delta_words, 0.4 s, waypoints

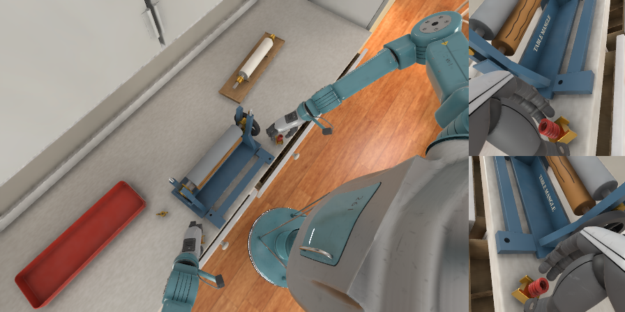R 182 750 365, 1 100 -2, -99 0 -11, 37, tips 15 20 125, 21 73 125, 5 72 126. L -108 761 -4, 2 100 -2, 11 -2 -99, 37, tips 15 -20 125, 21 -73 125, 4 -73 125. Base. Camera 801, 1 93 35, 100 -1 0

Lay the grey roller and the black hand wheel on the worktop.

R left 1 up 33 away 2 tipnear 8 cw 6 tipright 2 open 35t500481500i500519500m500520500 L left 1 up 31 away 1 tipaway 1 ccw 1 open 1t500500500i500500500m500499500 B500500500
